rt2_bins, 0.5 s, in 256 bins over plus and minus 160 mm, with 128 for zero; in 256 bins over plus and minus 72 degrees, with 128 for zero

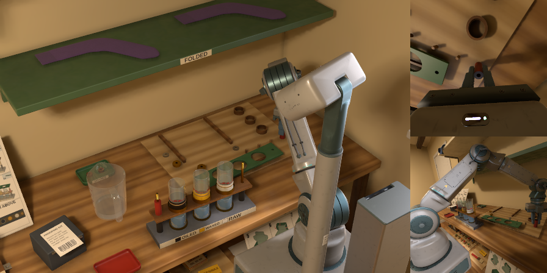R 578 -278 44, 0 0 -100, 53 -85 0, 19. Base. Camera -764 872 1328, 68 -41 -60, -53 -85 -1

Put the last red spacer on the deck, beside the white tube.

0 120 141 163 128 128 128 225 128 128 128
